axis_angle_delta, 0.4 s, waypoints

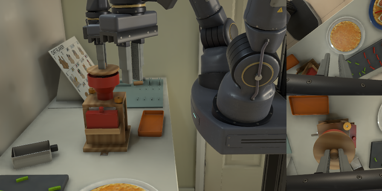R 455 59 1096, 0 0 -100, 0 100 0, 18. L 340 350 1142, 0 0 -100, 64 77 0, 19. Base. Camera 288 909 1304, 5 -94 -34, -100 -4 -4

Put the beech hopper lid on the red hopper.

right position: 0.1 -0.1 -0.8; rotation: 0.96 -0.02 -0.26 0.3; gripper: 1.4
left position: 0.0 -0.1 0.0; rotation: 0.99 -0.14 0.03 0.1
base: 0.0 0.0 0.0
